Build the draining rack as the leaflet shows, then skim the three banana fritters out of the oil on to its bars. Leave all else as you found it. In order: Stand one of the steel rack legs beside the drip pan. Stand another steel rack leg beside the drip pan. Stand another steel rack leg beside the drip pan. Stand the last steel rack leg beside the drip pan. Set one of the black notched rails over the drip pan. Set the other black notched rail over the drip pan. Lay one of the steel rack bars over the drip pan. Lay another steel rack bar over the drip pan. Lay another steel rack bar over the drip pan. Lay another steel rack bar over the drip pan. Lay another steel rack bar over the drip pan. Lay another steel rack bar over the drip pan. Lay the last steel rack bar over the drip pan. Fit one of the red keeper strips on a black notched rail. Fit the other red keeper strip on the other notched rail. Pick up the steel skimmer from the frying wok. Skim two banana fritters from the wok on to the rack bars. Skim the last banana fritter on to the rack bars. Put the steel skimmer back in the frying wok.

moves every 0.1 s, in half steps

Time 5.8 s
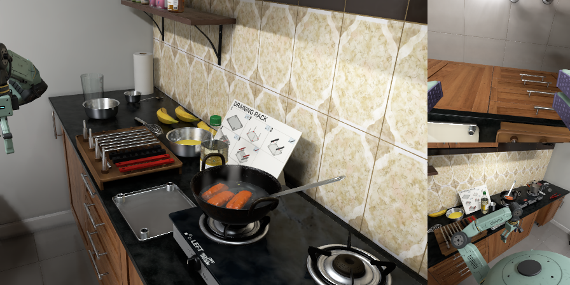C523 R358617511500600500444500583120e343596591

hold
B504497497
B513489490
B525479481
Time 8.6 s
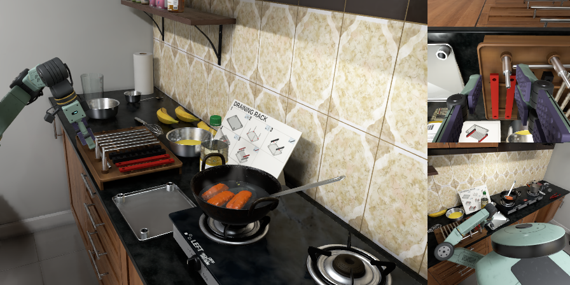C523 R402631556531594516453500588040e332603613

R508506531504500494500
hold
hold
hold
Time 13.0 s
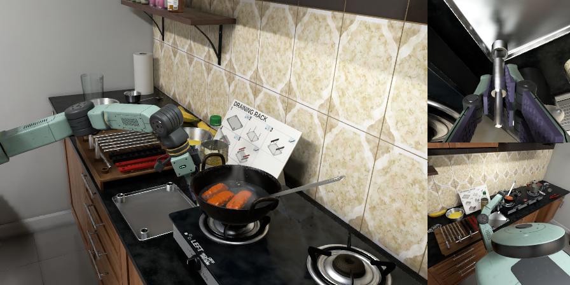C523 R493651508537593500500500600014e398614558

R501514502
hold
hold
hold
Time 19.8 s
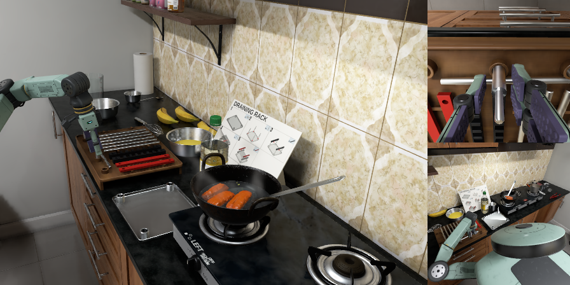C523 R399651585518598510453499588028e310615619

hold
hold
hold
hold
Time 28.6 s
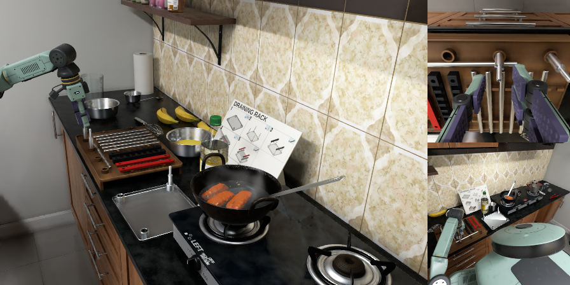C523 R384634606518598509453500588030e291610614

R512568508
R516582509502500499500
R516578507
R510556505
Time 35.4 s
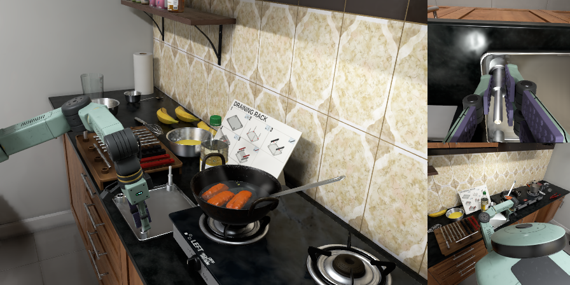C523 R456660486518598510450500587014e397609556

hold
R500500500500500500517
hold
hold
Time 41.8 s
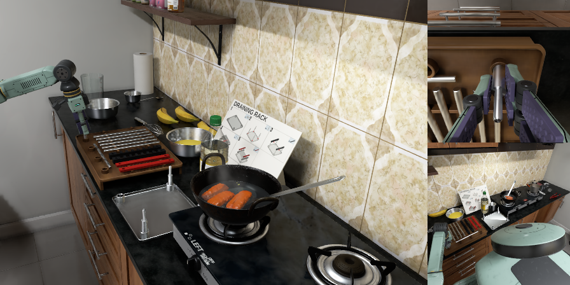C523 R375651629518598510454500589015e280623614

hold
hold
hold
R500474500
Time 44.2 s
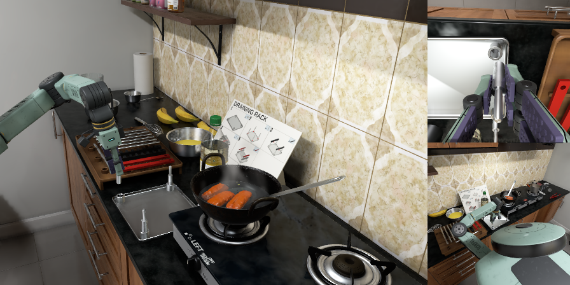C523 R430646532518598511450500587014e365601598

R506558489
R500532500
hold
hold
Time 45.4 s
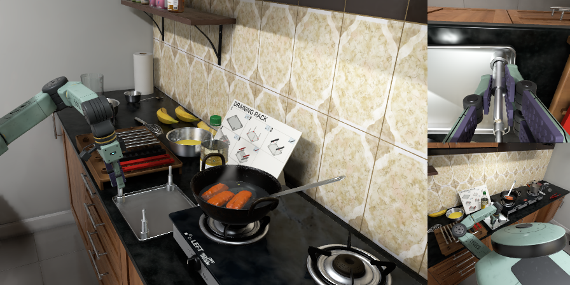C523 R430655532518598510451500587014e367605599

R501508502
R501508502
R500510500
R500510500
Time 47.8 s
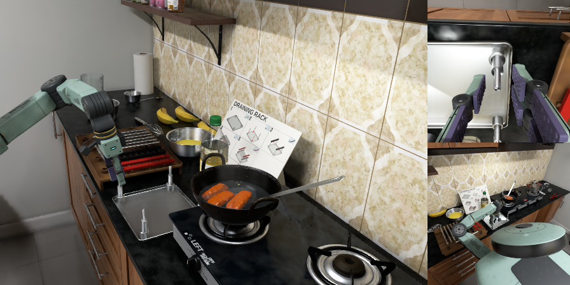C523 R430648533517598510451500587031e366604598

R489428571495500509500
R483470610494502511500
R479500637494502511500
R477506640495502510500
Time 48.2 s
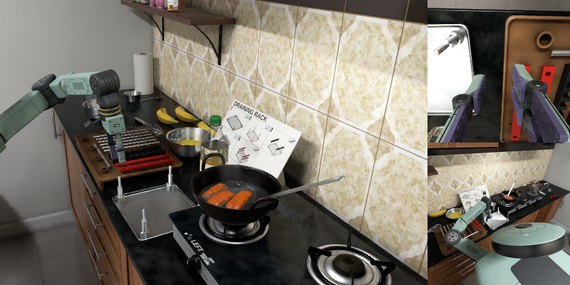C523 R426642552511599506452500588031e355606606

R477504638495502510500
R477504640496502512500e425502529
R478504635495500510500e433492520
R479502626497500510500
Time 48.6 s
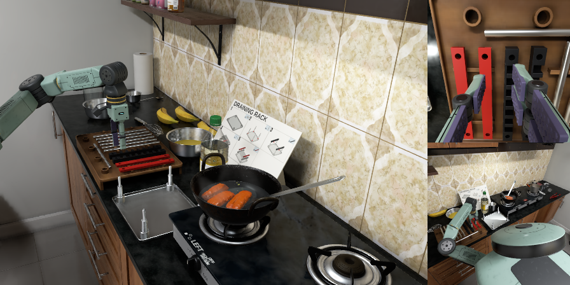C523 R421642584503600502453500588031e340608613

R484504601497502508500
R490504568498502505500
R494502539
hold
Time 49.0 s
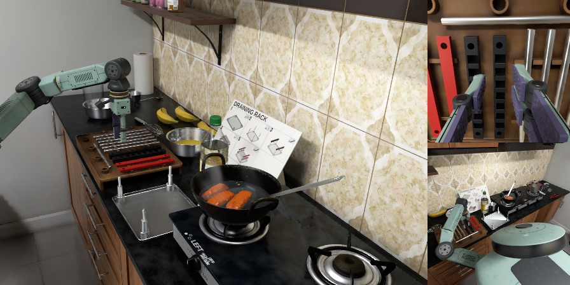C523 R419643596500600500454500589031e335611615

hold
hold
R515514505501500502495e506486493
R529530512e512484491
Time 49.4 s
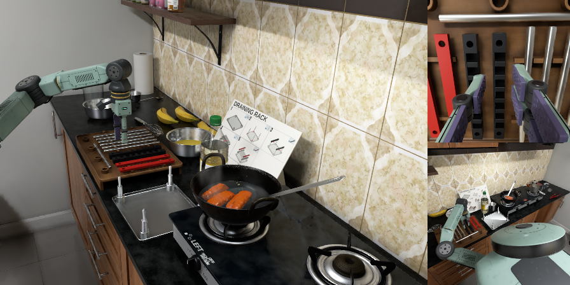C523 R421645597499600500453500588030e336610615

R538548521e521500494
R541558523502498499500
R527554515
R513540506
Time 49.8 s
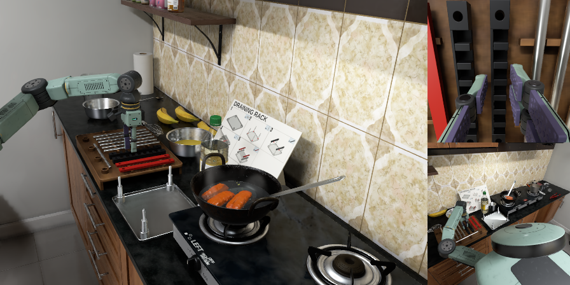C523 R427655601499600501453499588026e341612614

R503520501
R501508502
hold
R500500500500500500484
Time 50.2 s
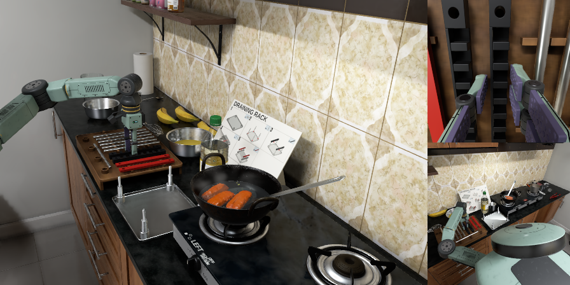C523 R428657601499600501453499588026e340613615

hold
hold
hold
hold
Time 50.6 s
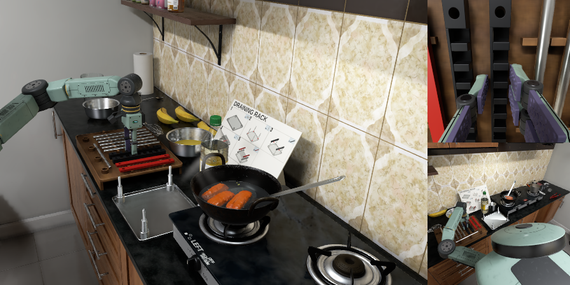C523 R428657601499600501453499588022e341613615

hold
hold
hold
hold
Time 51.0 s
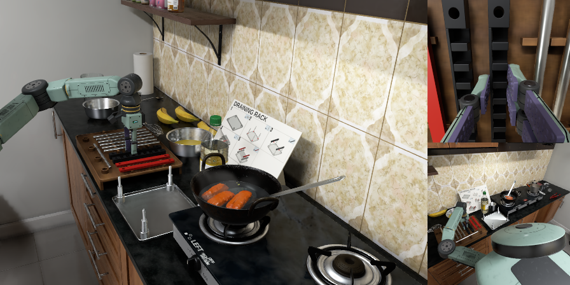C523 R428657601499600501453499588019e340613615

hold
R500474500
R500448500500496500500
R500436500500476500500
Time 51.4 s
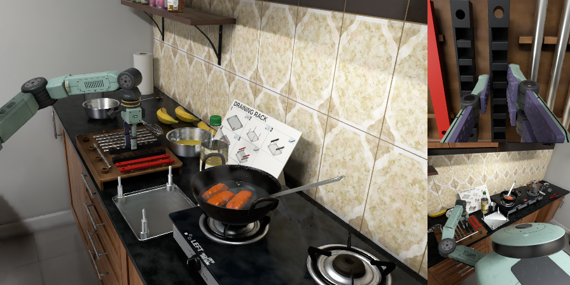C523 R428650601499600501451499587019e341611614

R501444497500454500500
R502452495500442500500
R503460492500440500500
R506468483500438500500
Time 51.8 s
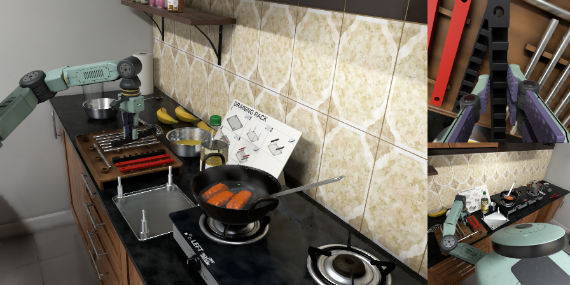C523 R428641600499600500420499560019e342604611

R511480472500436500500
R516490464500436500500
R520496458500436500500
R519500454500438500500
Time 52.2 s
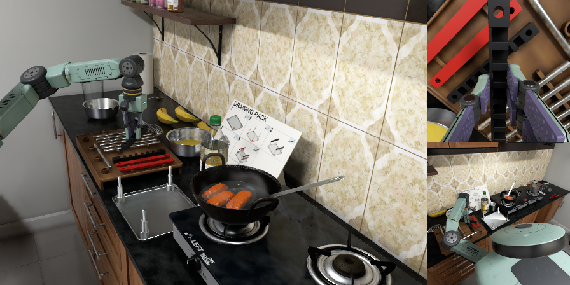C523 R431639592499600500402499519019e345599607

R519500454500440500500e524500491
R518498452499438498500e522500491
R519500454499436498500e523496489
R517500457500438500500e526506490
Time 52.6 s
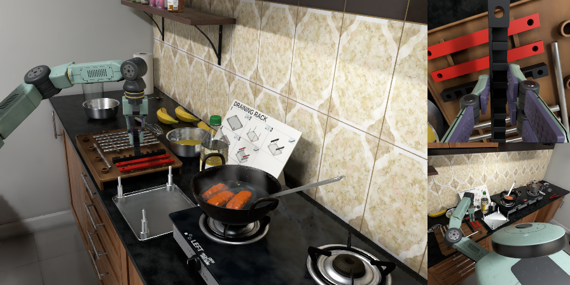C523 R435639583499600500403499475019e350598605

R519500454500438500500e530506488
R520500453500436500500
R519500454500436500500e526496483
R519498454500436500500e529506486
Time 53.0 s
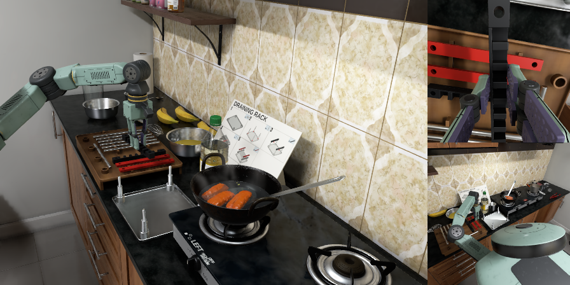C523 R439639573499600500424499435019e355598602

R519500454499438498500e526502485
R519500454499438498500e524490480
R519500454500438500500e529504482
R519498454500438500500e531506481
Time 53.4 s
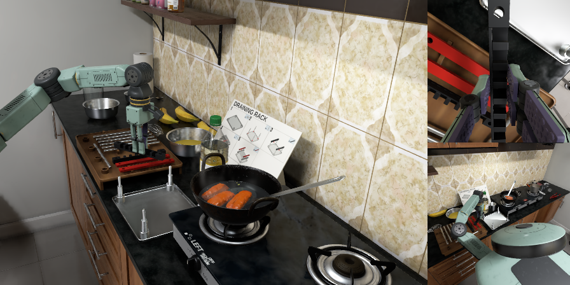C523 R443639564500600499459499409019e361598598

R519500454500436500500
R519498454500436500500e528498478
R519498454500438500500e531508481
R519502454500438500500
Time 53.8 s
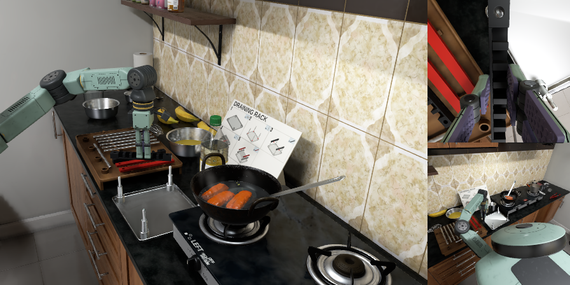C523 R447639554500600499503499400019e367599594

R519502454500438500500
R517500457499440498500e525502477
R515502462499446498500e528514483
R512514471500460500500
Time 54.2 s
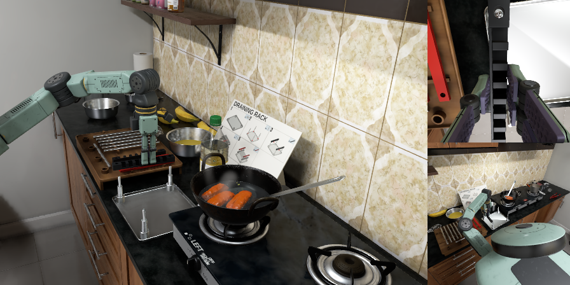C523 R450640546501600499542499409019e373599589

R508522482500474500500
R503518490
hold
hold
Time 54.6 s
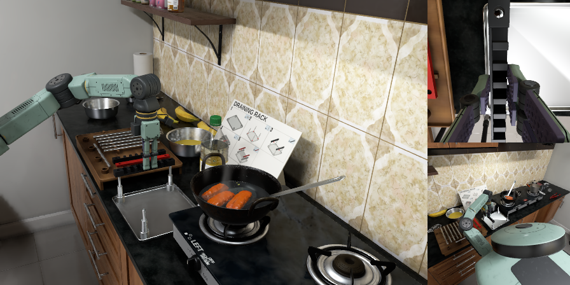C523 R451642544501600499549499413019e374600588

hold
R501502502500498500500
R501504504501498502500
R502506506
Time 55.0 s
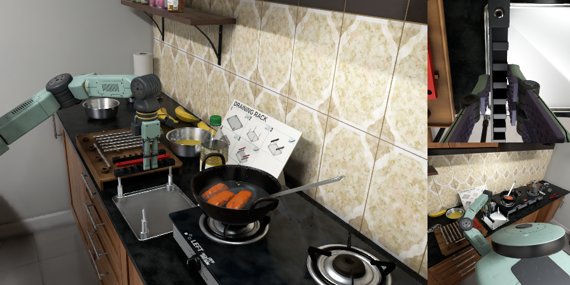C523 R451643544500600500550500413019e374600588

R501508502
R500508500
R500506500
R501508502
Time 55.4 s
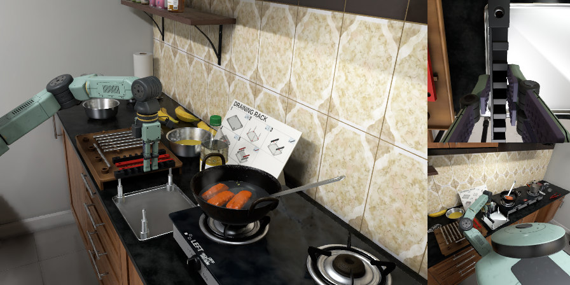C523 R451645544500600500550500413019e374601589

R500510500
R500510500
R500508500
R500508500
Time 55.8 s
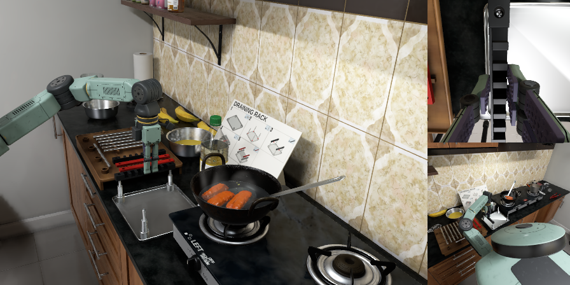C523 R451647544500600500550500413019e375602589

R500510500
R500510500
R500510500
R500510500
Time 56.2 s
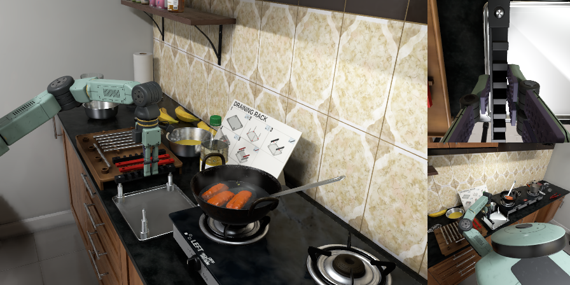C523 R451649544500600500550500413019e375602590

R500510500
R500510500
R500510500
R500510500
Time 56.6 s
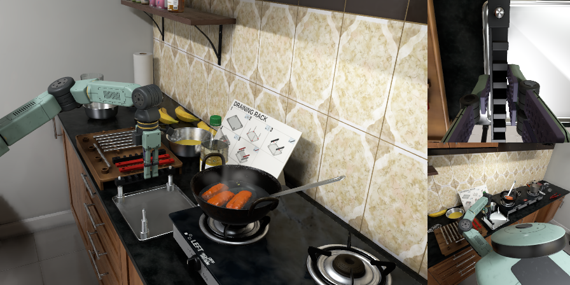C523 R451651544500600500550500413019e375603590

R500510500
R500508500
hold
hold
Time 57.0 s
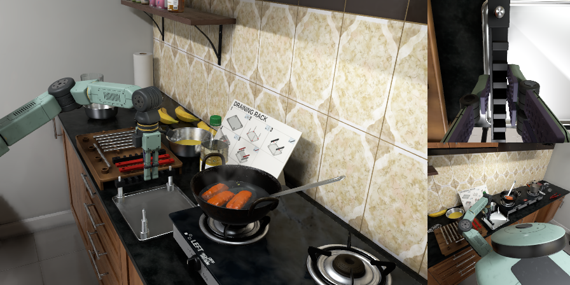C523 R451652544500600500550500413019e375604591

R500500500500500500510
hold
hold
hold
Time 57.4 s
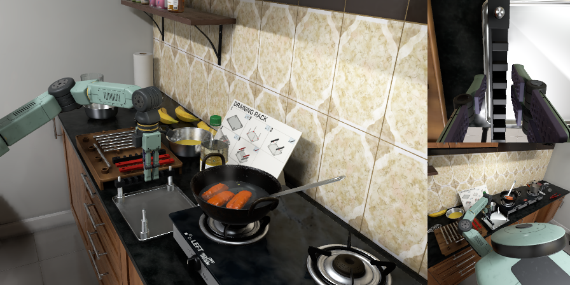C523 R451652545500600500550500413029e375604591

hold
R500482500
R500456500
R496444529
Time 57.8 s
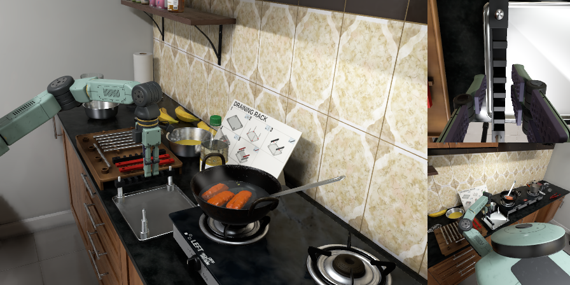C523 R451647545500600500550500413029e374602590

R493450569500500500503
R491472609
R490492622500502500500
R489502631
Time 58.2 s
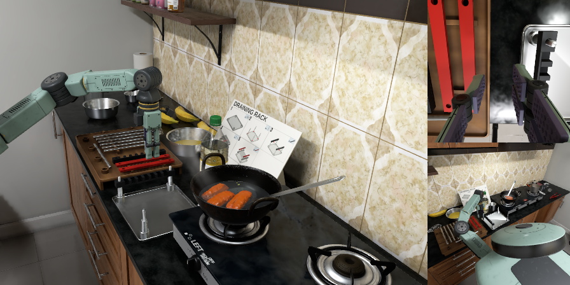C523 R449642566500600500549499413032e367601595

R488504634501502502500
R487504632501502502500
R488504618
R490504596
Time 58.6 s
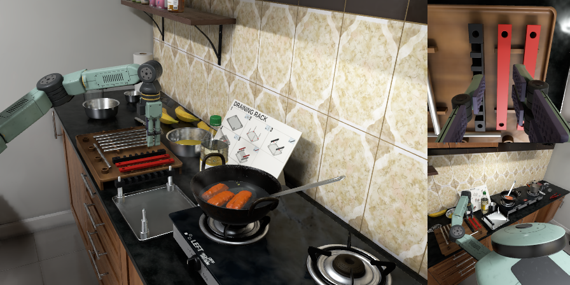C523 R447642592499600499548500412032e361604602

R494502567
R497502537502502499500
hold
R501500502
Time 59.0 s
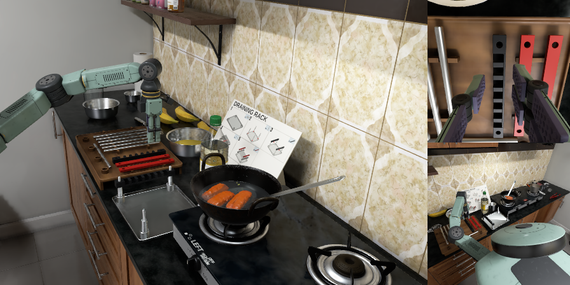C523 R446643599500600500547500412032e359604603

hold
R500500500500500500494
R486510492
R467522483
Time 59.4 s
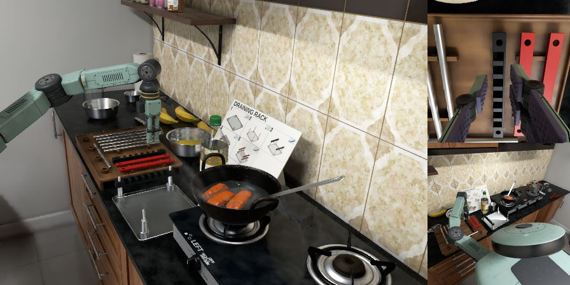C523 R445644598500600500547500412026e358604604

R448540471
R435552465
R448554471500502500500
R470548484
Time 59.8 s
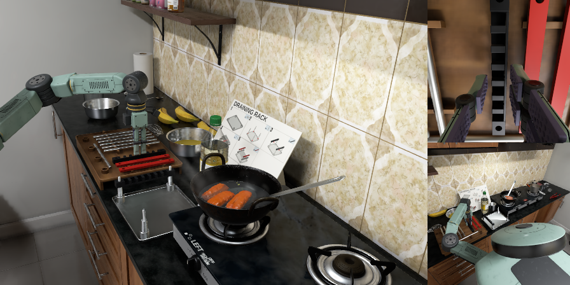C523 R434654592500600501547500412026e347607610

R489534494
hold
hold
R500498500500500500484
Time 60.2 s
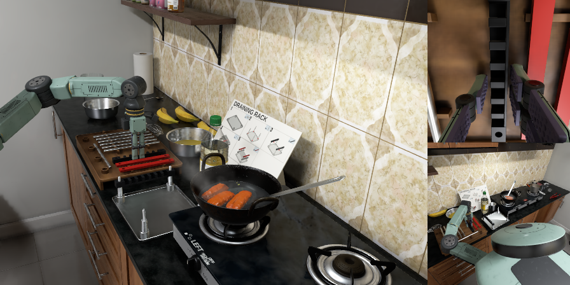C523 R433657592500600500547500412026e346609612

hold
hold
hold
hold
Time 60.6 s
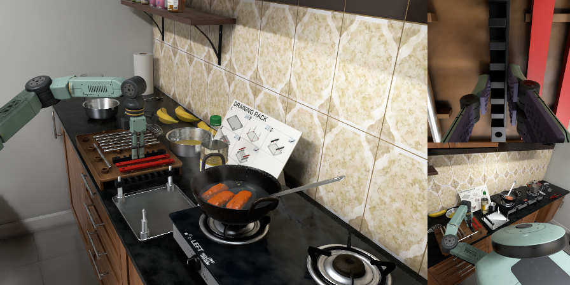C523 R433657592500600500547500412019e346608611

hold
hold
hold
R500474500
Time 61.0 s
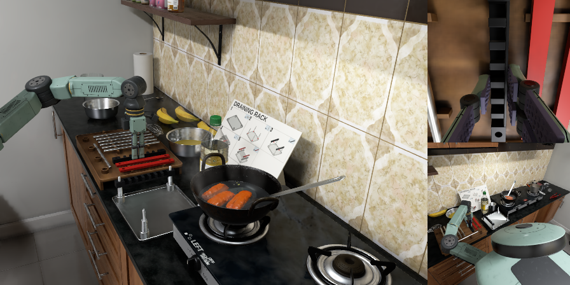C523 R433657592500600500547500412019e346608611

R501446497
R506416487
R515406466500498500500
R530432428
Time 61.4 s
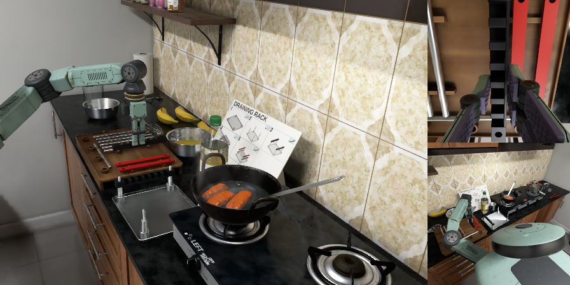C523 R435640587500600500548500412019e348602608

R544472393
R553500376
R554502374e577498449
R552500370499498498500e579500443
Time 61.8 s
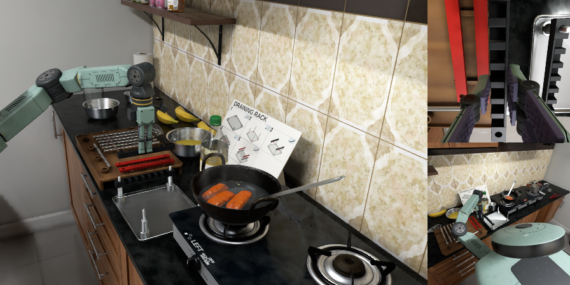C523 R445639563500600500548501412019e362598598

R552500370
R553500372
R553500372
R553500372499498498500
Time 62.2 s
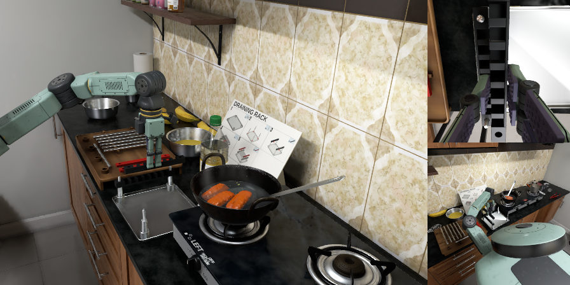C523 R456639536500600500548501412019e378598583

R553500372
R552500374
R551500373
R550500380
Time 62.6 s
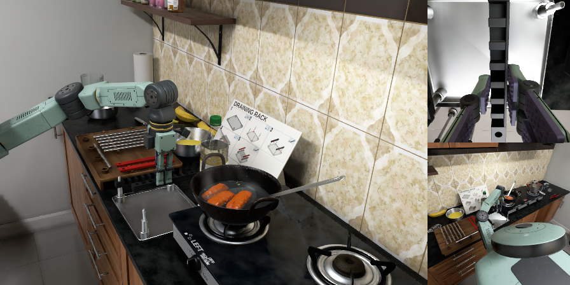C523 R467639510499600500549500413019e392600560

R546502392499498498500
R532514423
R519524456
R509520486
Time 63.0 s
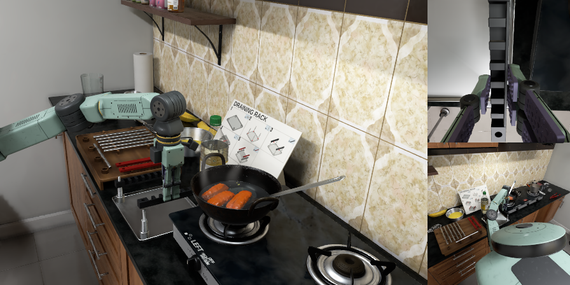C523 R472642496500600500550500413019e398603542

hold
hold
hold
hold
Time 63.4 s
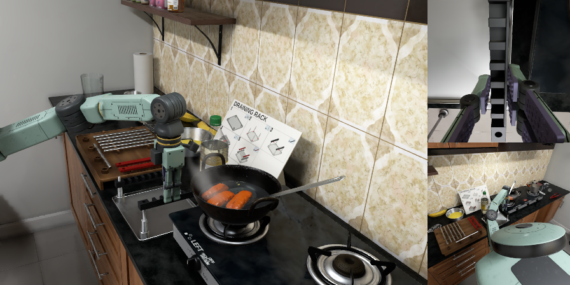C523 R473642496500600500550500413019e398604542

hold
R500504500
R500506500501502502500
R501508502
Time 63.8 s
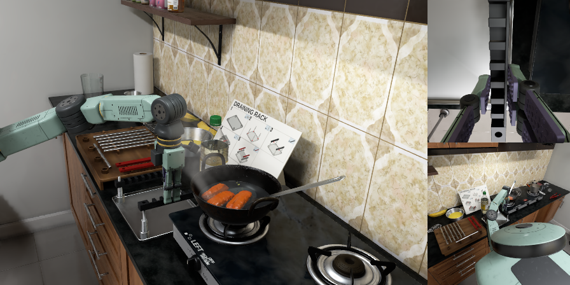C523 R473643496500600500549500413019e398604542

R500508500
R498508501
R498506501
R500506500
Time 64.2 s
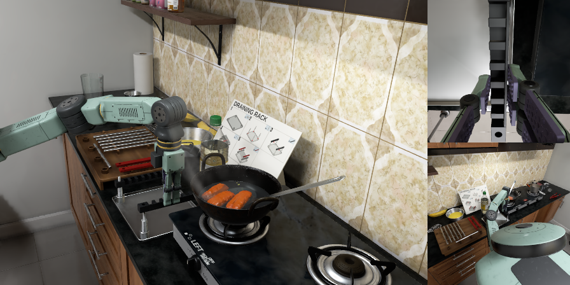C523 R472645496499600500549500413019e398605543

R500508500
R500510500
R501510502
R500510500
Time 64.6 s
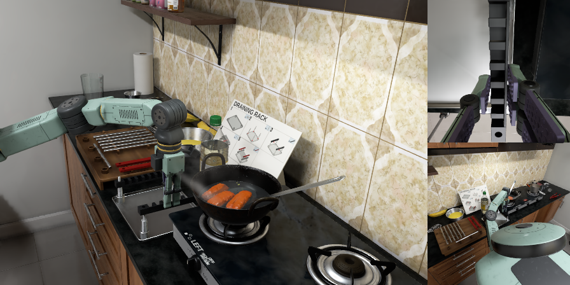C523 R473647496499600500549500413019e399605543

R500510500
R500510500
R501510502
R500510500
